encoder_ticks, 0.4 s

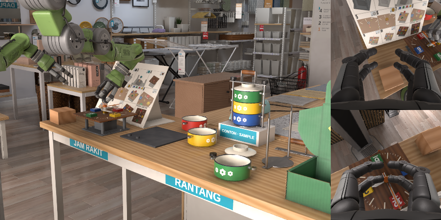R joints -9 31 42 12 86 -144 18, 511 -16 133, -50 38 -78, 61 79 0, 6, tips 18 -11 130, 18 11 130, -18 12 131, -18 -12 131. L joints 25 -28 73 63 73 -98 62, 569 235 204, 61 -46 -64, -60 -80 0, 40, tips 18 28 146, 18 -28 146, -18 -28 146, -18 28 146. Torso joints 766. Base. Camera -736 -1157 462, 82 53 -22, 54 -84 0
1947,2402,2527,2181,3029,405,2250,6,18,-11,130,18,11,130,-18,12,131,-18,-12,131,2330,1728,2878,2762,2879,935,2749,40,18,28,146,18,-28,146,-18,-28,146,-18,28,146,766,0,0,2048

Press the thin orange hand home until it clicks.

1974,2350,2613,2183,3103,350,2339,47,18,-34,132,18,34,132,-18,34,132,-18,-34,132,2329,1736,2854,2777,2878,936,2748,40,19,28,146,18,-28,146,-18,-28,146,-18,28,146,771,0,0,2048
